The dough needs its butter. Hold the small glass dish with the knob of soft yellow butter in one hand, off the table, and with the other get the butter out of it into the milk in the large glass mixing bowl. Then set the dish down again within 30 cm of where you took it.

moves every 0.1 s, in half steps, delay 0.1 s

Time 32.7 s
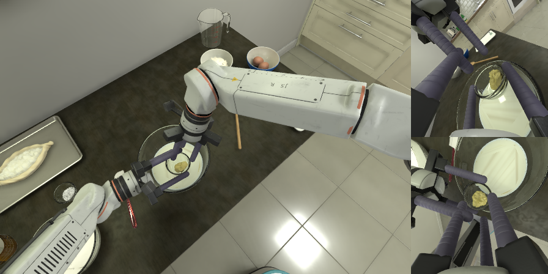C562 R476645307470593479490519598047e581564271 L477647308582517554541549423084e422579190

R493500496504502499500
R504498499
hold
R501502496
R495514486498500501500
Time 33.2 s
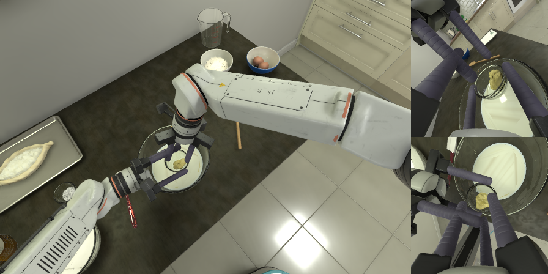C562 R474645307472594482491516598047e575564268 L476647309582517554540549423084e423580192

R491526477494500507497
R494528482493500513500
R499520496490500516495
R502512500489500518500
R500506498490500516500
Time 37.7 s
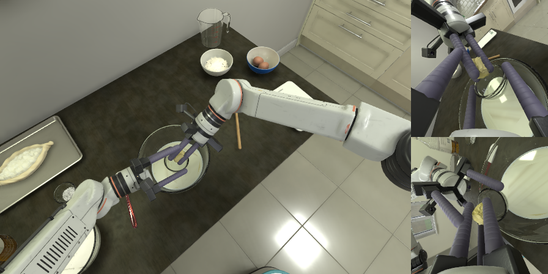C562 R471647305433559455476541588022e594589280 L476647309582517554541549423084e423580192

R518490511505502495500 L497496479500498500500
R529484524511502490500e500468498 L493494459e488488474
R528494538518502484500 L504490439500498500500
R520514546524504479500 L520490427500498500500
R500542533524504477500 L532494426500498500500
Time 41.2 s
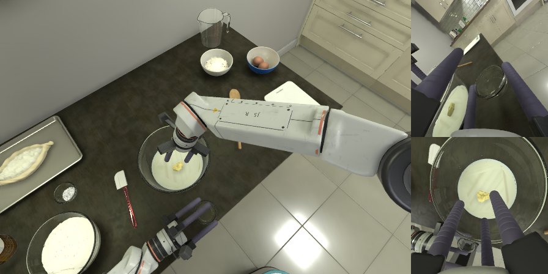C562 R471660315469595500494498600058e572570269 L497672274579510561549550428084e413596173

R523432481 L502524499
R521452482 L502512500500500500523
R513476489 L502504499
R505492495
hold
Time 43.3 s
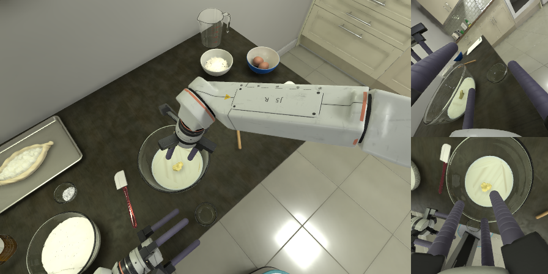C562 R475647311469595499494499600058e579558268 L482663263579509561549550429108e410589156

hold
hold
hold
hold
hold
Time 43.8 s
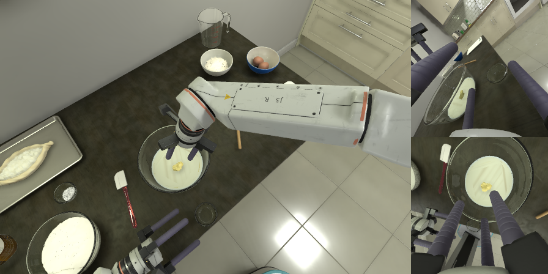C562 R475647311469595499494499600058e579558268 L482662263579509561549550429108e409589156

hold
hold
hold
hold
hold
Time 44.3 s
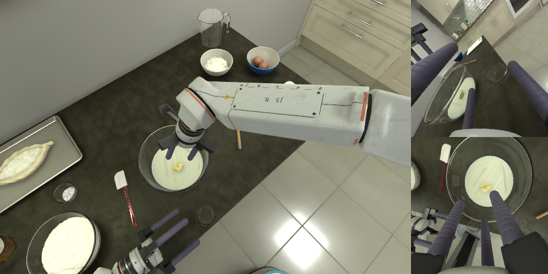C562 R475647311469595499494499600058e579558268 L482662263579509561549550429108e409589156

done
